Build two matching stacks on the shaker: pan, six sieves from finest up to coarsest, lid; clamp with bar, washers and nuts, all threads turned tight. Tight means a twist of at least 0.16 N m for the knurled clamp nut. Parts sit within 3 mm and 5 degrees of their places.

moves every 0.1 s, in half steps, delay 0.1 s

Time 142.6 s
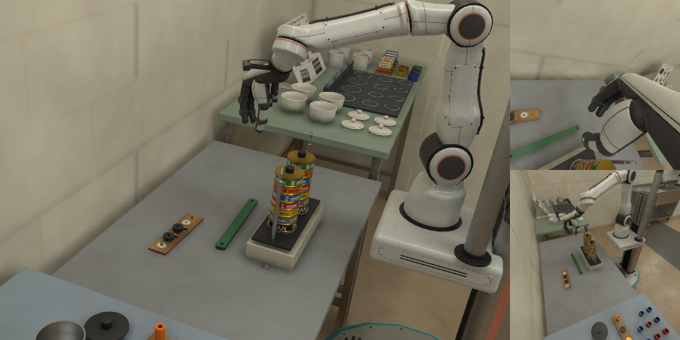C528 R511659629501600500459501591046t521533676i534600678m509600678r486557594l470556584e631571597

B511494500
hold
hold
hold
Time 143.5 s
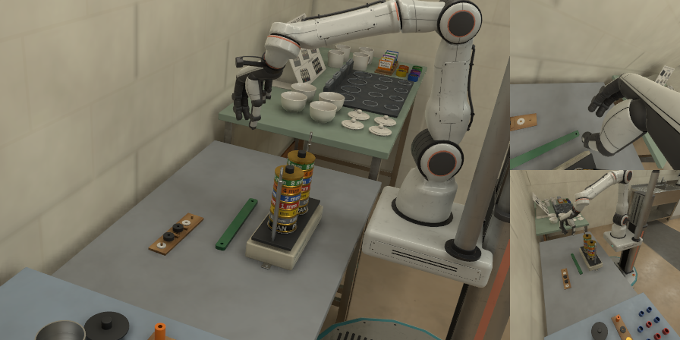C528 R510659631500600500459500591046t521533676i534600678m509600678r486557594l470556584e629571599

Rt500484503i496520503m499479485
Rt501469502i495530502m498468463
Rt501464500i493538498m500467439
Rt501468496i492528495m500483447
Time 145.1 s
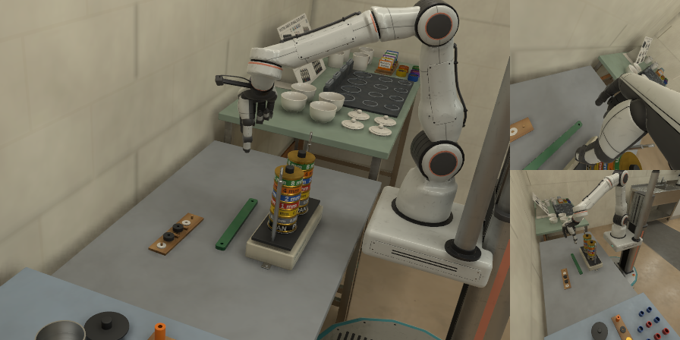C528 R509674629500600501495499600069t522504677i521627678m509562606r486557594l470556584e615574598

R500556494501550499500t500511500i500488499
R499552496501550499500t500509499i500488492
R499552496500550500500t500509495i501488485
R499550496500550500500t500509489i500495491
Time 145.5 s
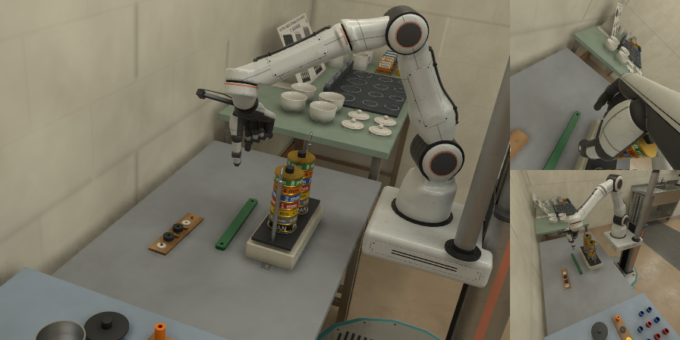C528 R508687628500600502534498594046t522518676i522609673m509562606r486557594l470556584e598580597

R500548494501548499500t501510483i501497491
R500546494501550499500t501506495i499499501
R500546497500550500500t501504499i502487492
R500548497499550499500t501506494i501493493
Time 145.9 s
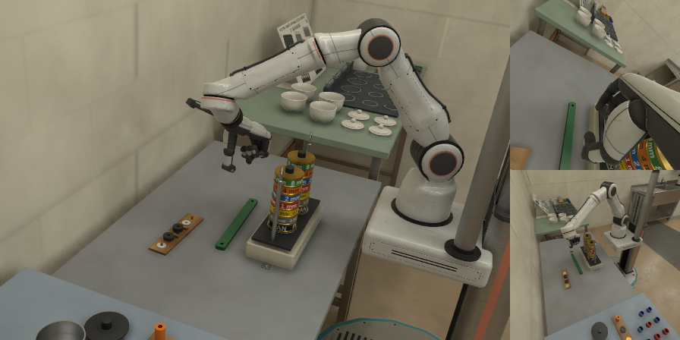C528 R508699626502600503570497571031t523529665i522602664m509562606r486557594l470556584e581592598

R500548497499548499500t500501492i501501495
R500548497500548500500t499498496i499507501
R500548497499550501500t500496500
R500550497499550501500t500499500
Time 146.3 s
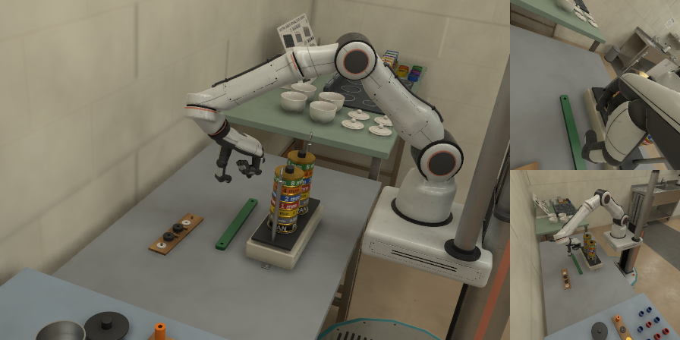C528 R507708625503600502590496544030t523530659i523602659m509562606r486557594l470556584e572600601

R501552499500548500500t500500499
R500554497499550499500
R500556497497550500500
R500556500499546501500
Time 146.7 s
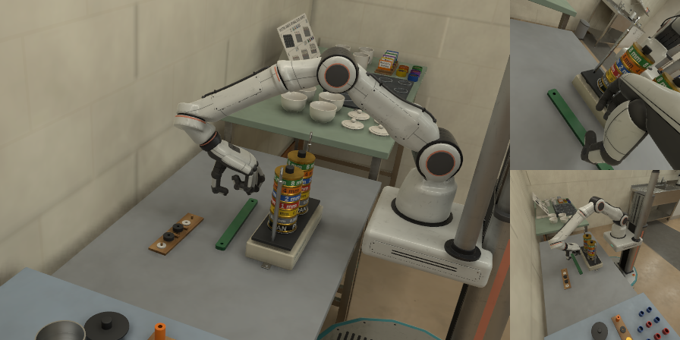C528 R507721624506600501600494507031t523530658i523603660m509562606r486557594l470556584e564611606

R500554500499542501500
R500548500497534503500
R501542501497528503500
R503536500499520501500
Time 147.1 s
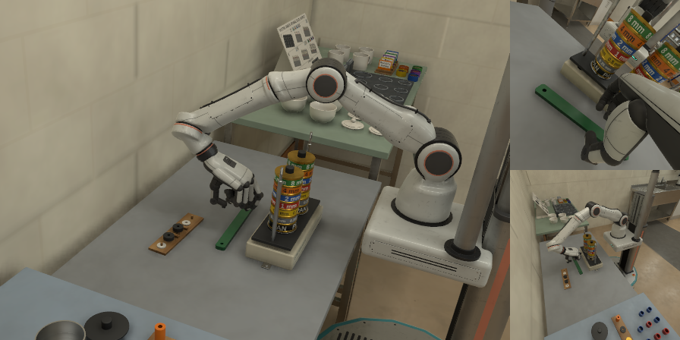C528 R507732624506600499597494477031t523530658i523603660m509562606r486557594l470556584e560620612

R501528501500514503500
R501516501
hold
hold
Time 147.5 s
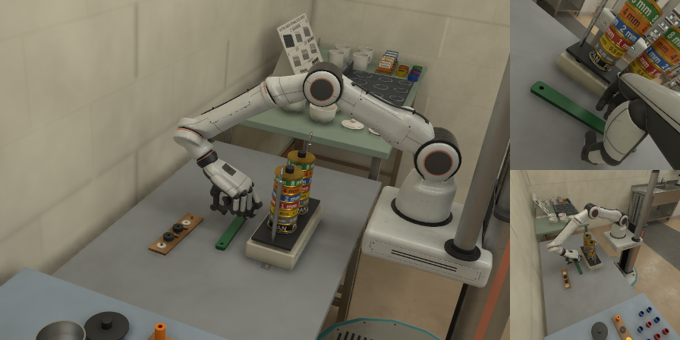C528 R507738624505600499595494468031t523530658i523603660m509562606r486557594l470556584e558624614

hold
hold
R504514499
R506528497
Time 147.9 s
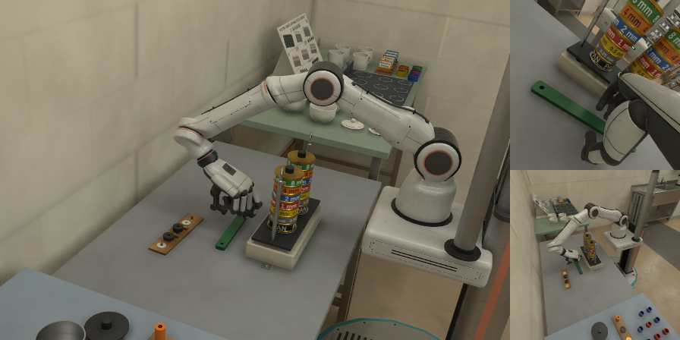C528 R507738624505600499595495468031t523530658i523603660m509562606r486557594l470556584e558623614

R506528497
R503516500
R499506501
R494500503
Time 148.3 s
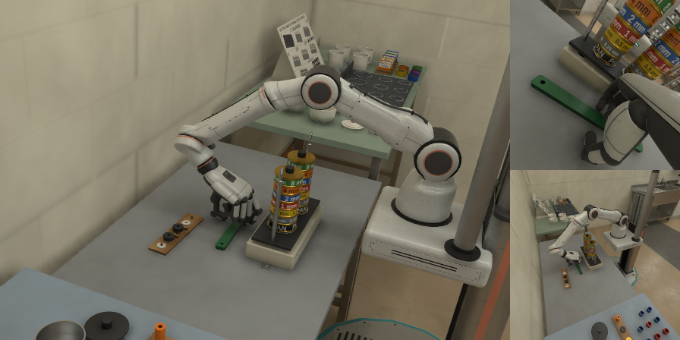C528 R507744624505600499595495468031t523530658i523603660m509562606r486557594l470556584e557626614

R493498504
R493498504
R501500501
R507498499
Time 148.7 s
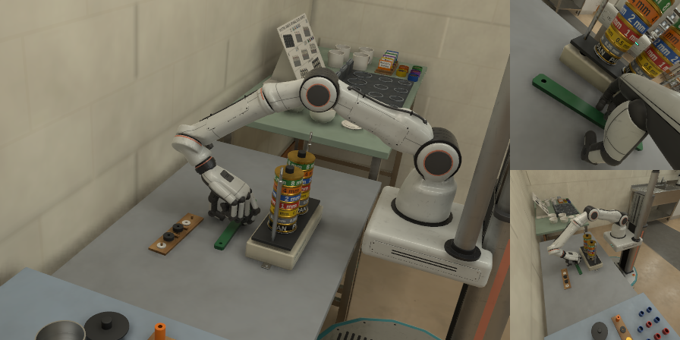C528 R506744624505600499595495468031t523530658i523603660m509562606r486557594l470556584e557628614

R507498499
hold
hold
R503498500
hold
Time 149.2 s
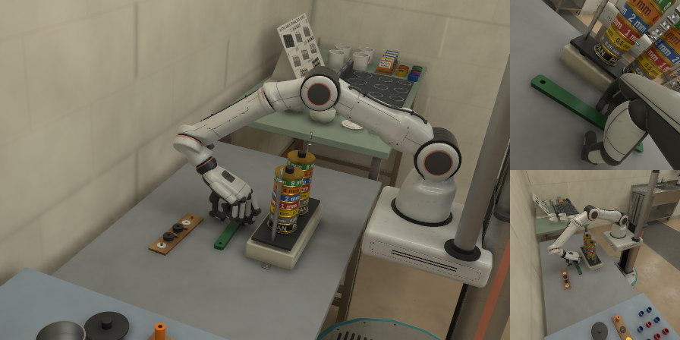C528 R506744624505600499595495468031t523530658i523603660m509562606r486557594l470556584e557627614

hold
R510502499t501505497i501495497
R514506497
R514506497
R510502499t500502499i500497499
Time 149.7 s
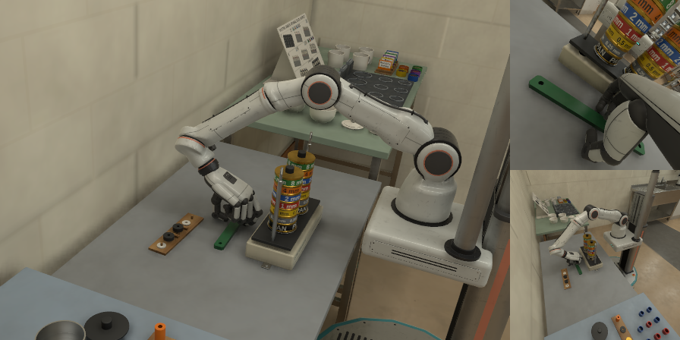C528 R508745623505600499595495468025t523534655i523598657m509562606r486557594l470556584e557626614

R507502499i500497500
R503502500t500497501
Rt500501500i500496499m500500499r499500499
Rt500505499i501493498m500500496r499500496l501500497
Rt501503500i500500499m499500500r499500500l501500500
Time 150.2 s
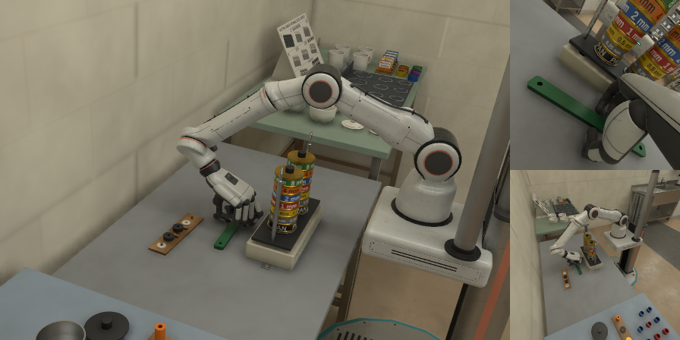C528 R509745623505600499595495468022t523535654i524595657m509562605r486557594l470556584e558625614

Ri500502500m500500501r500500501
Rt501501501i500498501
Rt500504501m500500501
Rt500504501
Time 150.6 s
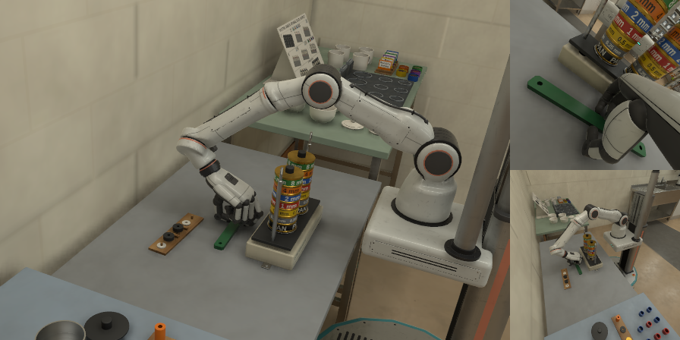C528 R509745623505600499595495468018t524538654i524594656m509562605r486557594l470556584e558625614

Rt500505500i500495500
Rt500498500i500495500
Rt500501499i500497498
Rt501507497i501493496m500500496r500501496l500500497
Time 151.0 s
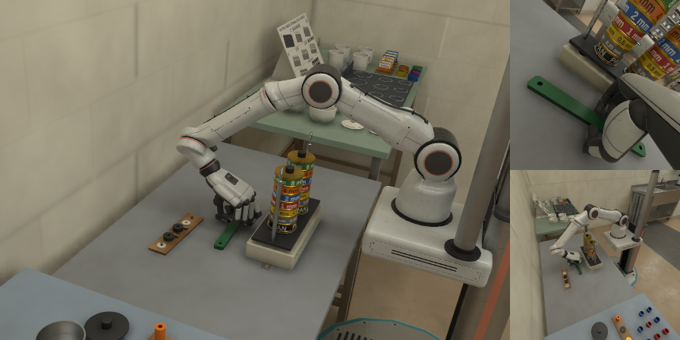C528 R509745623505600499595495468013t524541654i525589657m509561605r486557594l470556584e558625614

Rt501513496i502489494r500500496
Rt501514495i502487494m500500495r500500496l501500496
Rt502515495i503486494m500500495r500500496l501501496
Rr500500496
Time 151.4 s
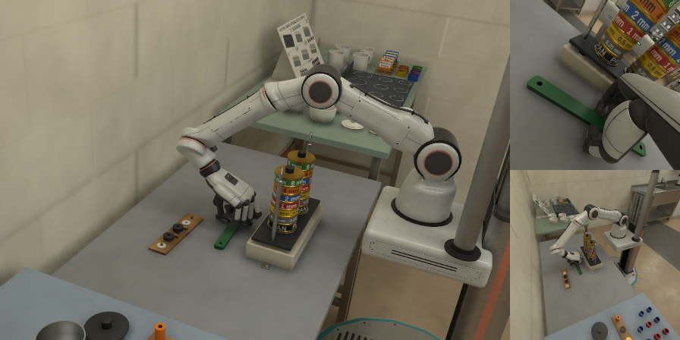C528 R509745623505600499595495468011t524542654i525588656m509562600r486557590l470556581e557625614

Rm500500496r500501496l501501497
Ri502486494m500500496r500501496l500501497
R503494500
R503470500m500500496r500501496l500501497
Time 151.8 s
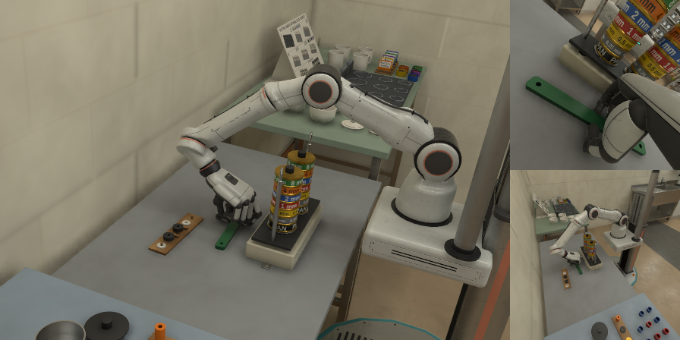C528 R509745623505600499595495468011t524542654i526588656m509562595r486558584l470558576e558625614

R503440500m500501496r500501496l500501497
R503408500500502500500
R506386500500504500500m500502498r499502498l500501498
R507376499501504499500
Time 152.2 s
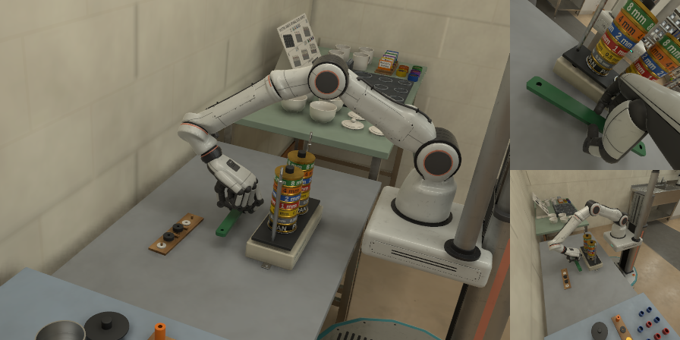C528 R509727623504600499594496467012t524542654i525588656m509563590r486559580l469559573e563615613

R511374497501504499500
R516376496501504499500
R520376495501504499500
R526376492501504499500
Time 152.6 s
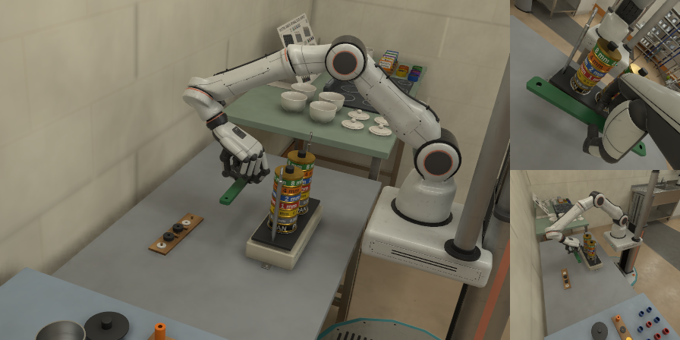C528 R512701622503600499594497465012t524542654i525588656m509564590r486560580l469559572e572601612

R531378489
R540384486501502496500
R547388485
R558394480500502497500
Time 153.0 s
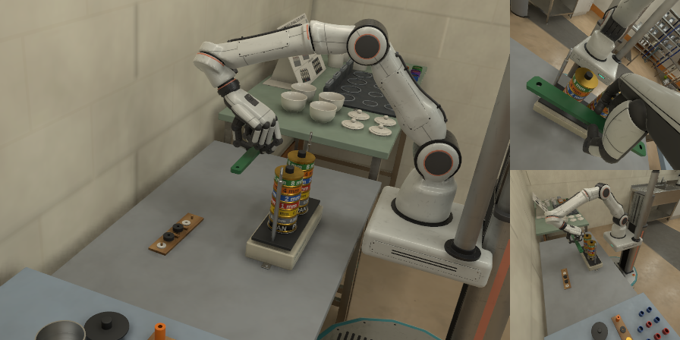C528 R519679620503600500593497464012t524542654i525588656m509564590r486560580l469559572e581592610

R573404474
R585432470
R591462468
R580500470
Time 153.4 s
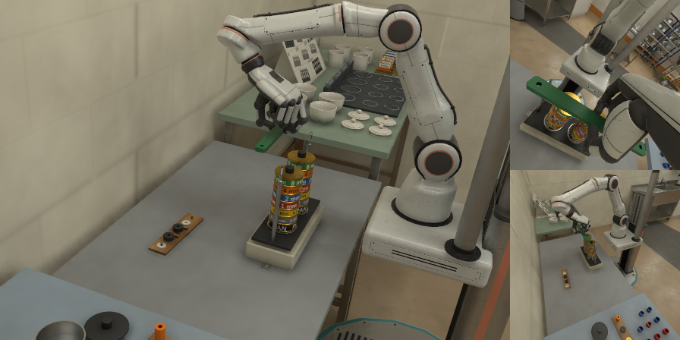C528 R534661614502600500593498463012t524542654i525588656m509564590r486560580l469559572e598581606

R561528480
R536538488
R517532495
R507518499
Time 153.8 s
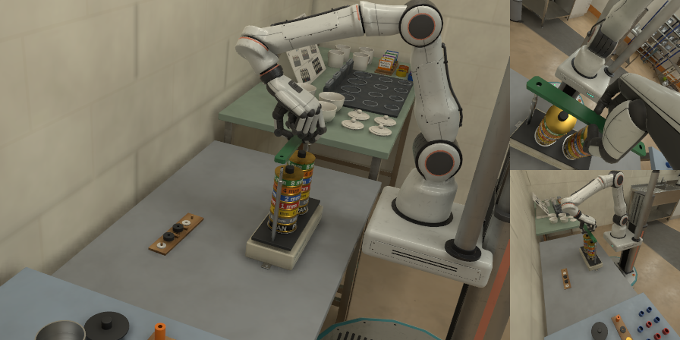C528 R545667610504600500593497463012t524542654i525588656m509564590r486560580l469559572e609576603

hold
hold
hold
R504502501
R506506503497500500500
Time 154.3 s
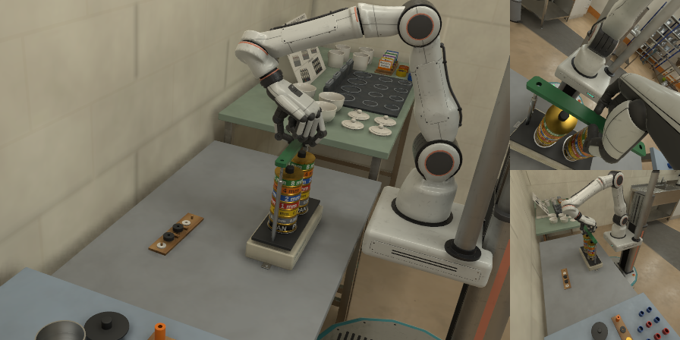C528 R546669610504600500593496463012t524542654i525588656m509564590r486560580l469559572e608576603

R506508503
R504508501
R503508500
R503506500
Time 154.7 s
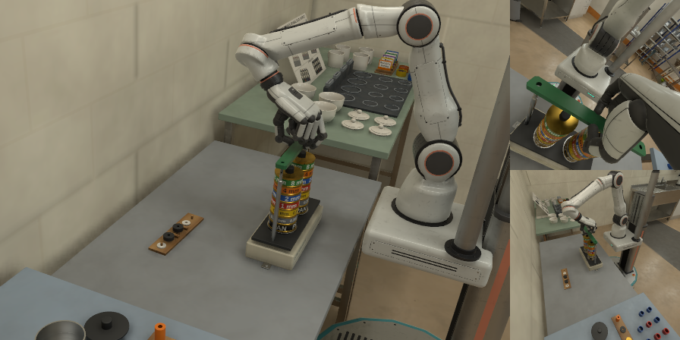C528 R546671611505600499593495463012t524542654i525588656m509564590r486560580l469559572e608576604

R503506500
R501508501
R501508501
R503508500
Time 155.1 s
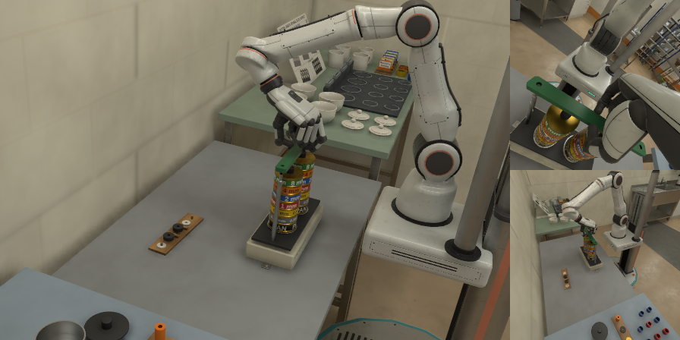C528 R546673610505600499593495463012t524542654i525588656m509564590r486560580l469559572e607577604

R503508500
R503508500
R501508501
R501508501
